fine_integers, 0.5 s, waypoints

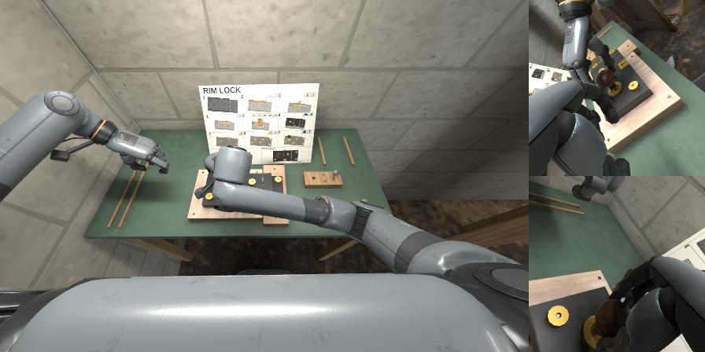R 431 142 966, 5 3 -100, 81 58 6, 42, tips 17 17 123, 26 76 125, 6 76 124, -14 42 57. L 436 333 1010, 0 1 -100, 1 100 1, 27, tips 17 -16 108, 27 -76 109, 6 -43 75, -13 -40 66. Base. Camera 120 -1 1454, 55 -1 -84, -1 -100 0
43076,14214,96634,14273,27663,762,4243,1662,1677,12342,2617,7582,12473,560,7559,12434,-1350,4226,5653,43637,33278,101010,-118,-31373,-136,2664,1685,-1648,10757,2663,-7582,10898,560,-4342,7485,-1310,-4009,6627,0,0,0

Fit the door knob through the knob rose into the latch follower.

43060,14168,95477,14266,27664,774,2794,1790,3208,12084,2525,6661,12340,560,6728,12239,-1327,4147,5697,43624,33267,101019,-118,-31374,-137,2700,1699,-1689,10775,2645,-7598,10903,560,-4344,7497,-1333,-4015,6595,-12,0,-1
